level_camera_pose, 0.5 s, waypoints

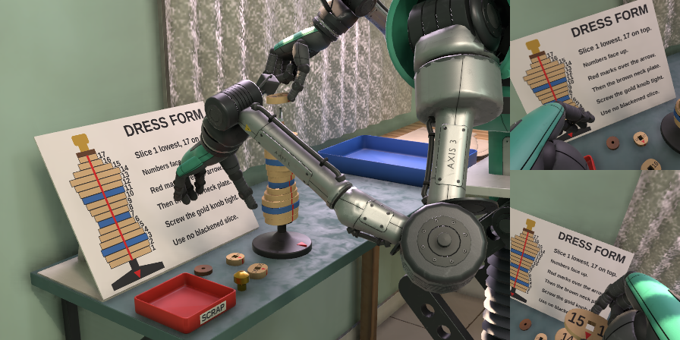R 44 187 1191, -23 92 -31, -79 1 61, 20, tips 16 22 124, 15 69 125, 7 45 65, -10 42 58, -22 41 53. L -60 323 996, 24 92 30, 79 0 -62, 96, tips 15 12 123, 21 -106 124, 4 -106 125, -13 -107 122, -28 -104 102. Camera 496, -1 27 96, 100 2 0
R511547548477592469421501561020t500500500i500500500m500500500r500500500l500500500 L485581499524592530579500438096t500500500i500500500m500500500r500500500l500500500

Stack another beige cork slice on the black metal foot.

R511550548477592468419501559005t500505499i501495499r500500501l501500500
